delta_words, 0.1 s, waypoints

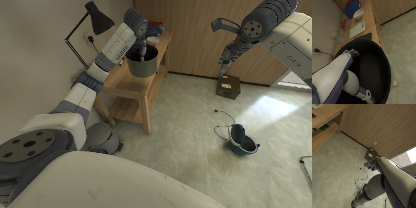R 291 257 419, 0 100 0, 41 0 91, 96, tips 15 -12 123, 21 106 124, 4 106 125, -13 107 122, -28 104 102. L -73 316 579, 2 100 -9, 14 -9 -99, 96, tips 11 15 119, 21 -130 106, 3 -130 109, -12 -133 103, -30 -122 87. Base. Camera 1328, 0 77 63, 100 0 0

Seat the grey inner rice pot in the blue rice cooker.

R right 0 L right 1 up 2 tipaway 0t517542460i500500501m499481484r500502502l492485472 B501491495
